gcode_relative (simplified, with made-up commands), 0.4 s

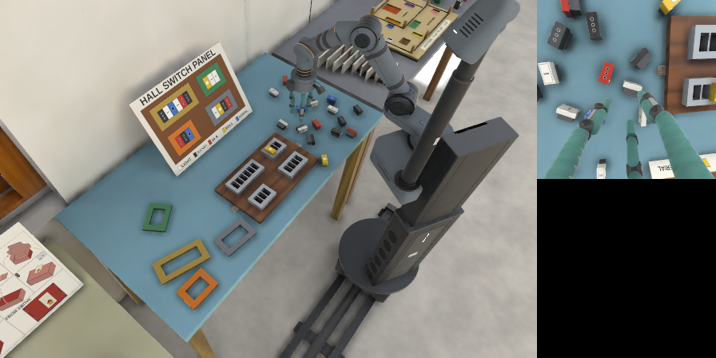R 447 339 1021, -11 4 -99, -93 34 12, 58. Base. Camera -592 906 2219, 53 -22 -82, -36 -93 1

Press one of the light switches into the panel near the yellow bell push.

G91 G1 X37.8 Y-63.2 Z-4.0 A-5.3 B-14.4 C13.8 S58.4
